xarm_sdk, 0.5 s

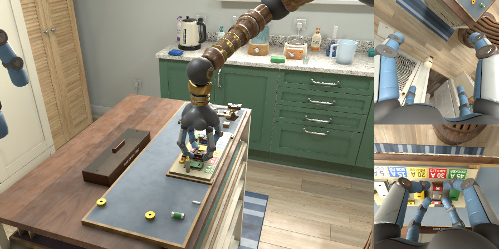R 522 -129 63, 0 0 -100, 55 83 0, 50, tips 0 -35 179, 36 1 178, 0 35 179, -33 -1 178. L 522 553 510, 0 0 -100, 0 -100 0, 195, tips 0 110 179, 110 0 179, 0 -110 179, -110 0 179. Base. Camera 92 719 664, 44 -77 -46, -87 -48 -2
right.set_servo_cartesian([522.3, -129.2, 63.2, -179.8, 0.0, 146.4])
right.set_gripper_position(216)
right.move_thumb(0.0, -34.7, 178.9)
right.move_index(35.7, 0.7, 178.4)
right.move_middle(0.3, 34.6, 178.5)
right.move_ring(-33.3, -1.0, 178.0)
left.set_servo_cartesian([522.1, 553.0, 510.4, -179.9, 0.1, 0.0])
left.set_gripper_position(850)
left.move_thumb(0.0, 109.7, 178.8)
left.move_index(109.8, 0.0, 178.8)
left.move_middle(0.0, -109.8, 178.8)
left.move_ring(-109.8, 0.0, 178.8)
base.move(0.0, 0.0, 0.0)

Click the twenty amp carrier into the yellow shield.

right.set_servo_cartesian([523.6, -132.4, 95.5, -179.8, 0.0, 146.4])
right.set_gripper_position(233)
right.move_thumb(0.0, -36.8, 178.9)
right.move_index(37.2, -0.4, 178.7)
right.move_middle(0.3, 36.5, 178.5)
right.move_ring(-36.2, 0.4, 178.5)
left.set_servo_cartesian([522.1, 553.0, 510.4, -180.0, 0.1, 0.0])
base.move(0.0, 0.1, 0.0)
